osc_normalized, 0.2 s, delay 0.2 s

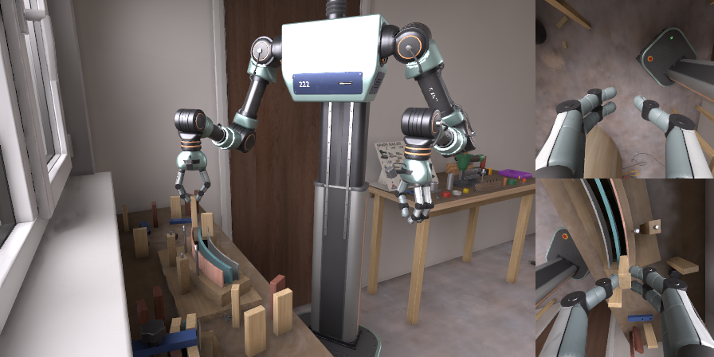R 422 -318 1010, 1 -2 -100, 61 -79 3, 11, tips 0 -15 145, 12 14 147, -12 14 147. L 305 298 1018, 0 0 -100, -75 -66 1, 23, tips 0 21 145, 12 -19 146, -12 -19 146. Base. Camera 1187 357 1320, -85 -46 -25, -47 88 -1

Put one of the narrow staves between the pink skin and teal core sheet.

[-0.002, 0.005, -0.037, 0.000, 0.000, 0.000, 1.00, 0.000, 0.000, 0.000, 0.000, 0.000, 0.000, 0.000, 0.000, 0.000, 0.000, 0.000, 0.000, 0.000, 0.000, 0.000, 0.62, 0.000, 0.000, 0.000, 0.000, 0.000, 0.000, 0.000, 0.000, 0.000, 0.000, 0.000, 0.000]
